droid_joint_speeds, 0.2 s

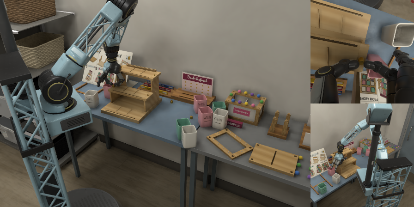R joints 3 47 52 120 -54 40 -44, 485 358 141, -4 6 -100, -63 77 7, 10, tips 0 -20 158, 30 96 176, 0 14 160, -30 101 174. Torso joints 598. Base. Camera -137 -1249 1020, 43 74 -52, 85 -52 -3

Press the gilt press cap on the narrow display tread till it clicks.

[0.01, -0.01, 0.02, 0.00, 0.02, 0.01, -0.01, 0.97, 0.000, 0.000, 0.000, 0.000, 0.022, -0.006, 0.000, 0.011, 0.006, 0.000, 0.000, 0.000, 0.001, 0.000, 0.000, 0.00]
